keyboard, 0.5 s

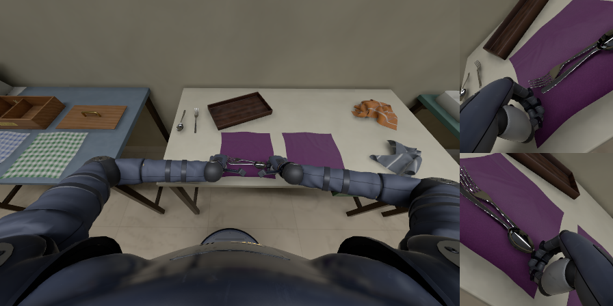R 195 667 324, 0 100 0, -5 0 100, 0, tips 16 46 120, 23 57 124, 6 56 123, -10 40 62, -21 40 56. L -33 668 331, 1 100 0, -10 0 -100, 0, tips 16 -46 120, 23 -57 124, 6 -56 122, -10 -40 63, -21 -39 56. Base. Head 0 57. Camera 1522, 0 84 54, 100 0 0

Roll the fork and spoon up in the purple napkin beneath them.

R> w4 thumb 0 10 1 index 1 -8 1 middle 0 -9 0 L> d1 r1 w5 thumb 1 -9 0 index 0 8 0 middle 0 9 0
